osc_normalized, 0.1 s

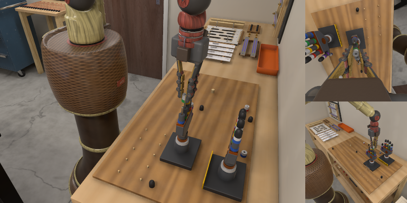R 596 -211 290, 0 0 -100, -100 9 0, 17. Base. Camera 783 -794 693, -37 72 -58, 89 46 0

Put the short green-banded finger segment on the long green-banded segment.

[-0.001, 0.001, -0.049, 0.000, 0.000, 0.000, 0.78, 0.000, 0.000, 0.000]
